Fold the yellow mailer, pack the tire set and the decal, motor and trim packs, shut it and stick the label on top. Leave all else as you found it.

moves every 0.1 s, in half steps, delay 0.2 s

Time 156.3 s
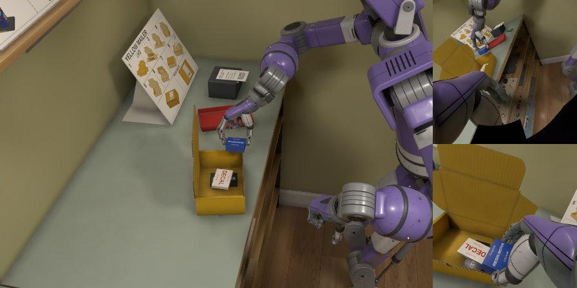C538 R504747568496595470401501516053t516513625i524581625m507581625r490543556e559704649 L557744471500600500542500409054t515487624i524419625m506419626r490460566e631722457

R464516391499486502500e473504399
R467532406499488502500e486510409
R473558440499492502500e499520434
R479580476
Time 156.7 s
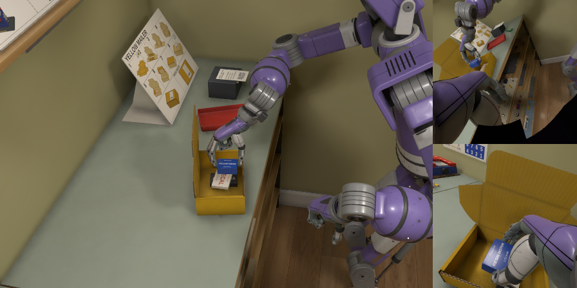C538 R498748546499595470400501507053t516513625i524581625m507581625r490543556e550704628 L557744471500600500542500409054t515487624i524419625m506419626r490460566e631722457

R485584498
R492576502
R495556504
R498538503
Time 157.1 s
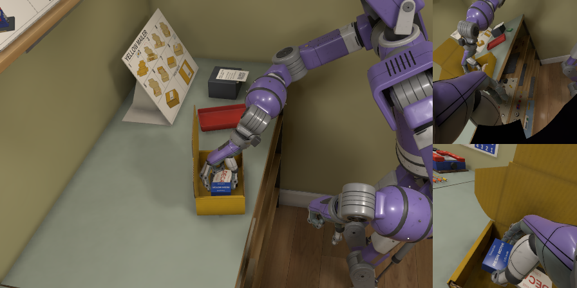C538 R492763535500595470400501502053t516513625i524581625m507581625r490543556e551710617 L557744471500600500542500409054t515487624i524419625m506419626r490460566e631722457

R501518503
R501508503
hold
hold
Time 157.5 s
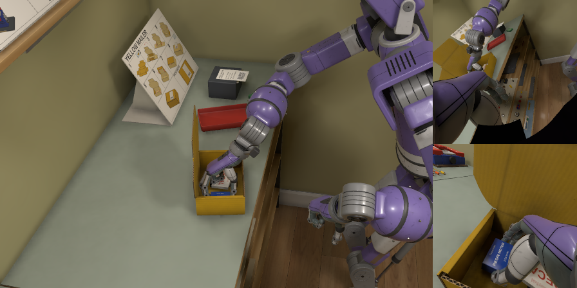C538 R491771535499595469400500502053t516513625i524581625m507580625r490543556e553713615 L557744471500600500542500409054t515487624i524419625m506419626r490460566e631722457

R500500500500500500500
hold
hold
hold
R500500500
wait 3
Rt500515498i499492500m499494499
Rt500507499i499496500m500497499
Rt500499500i500500499m501500500
Ri500501500m500501500
Rt500499500i500502500m500502500
Rt500499500i500502500m500502500
